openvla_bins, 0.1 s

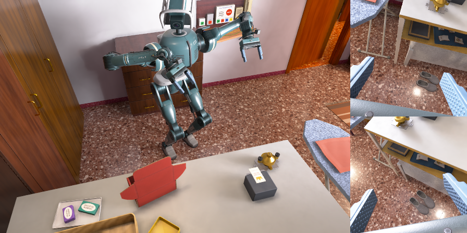R 65 -160 1275, 60 79 14, -59 55 -59, 95. L 475 -353 1464, 20 98 -6, -97 19 -15, 95. Base. Camera 1836, -5 -75 -66

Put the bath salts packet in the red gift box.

128 128 128 128 128 128 220 128 127 128 128 127 128 220 128 128 128
